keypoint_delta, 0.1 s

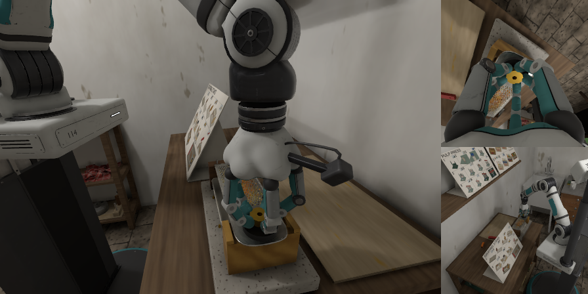R 50 229 249, 1 100 0, -97 1 23, 25, tips 0 -20 145, 17 -10 146, 14 15 146, -8 19 145, -19 -7 146. Base. Camera 361, -2 40 92, 100 6 0

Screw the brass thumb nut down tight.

R499498501504500498496500501t500499500i501500500m500501500r500500501l499500500 B500500500
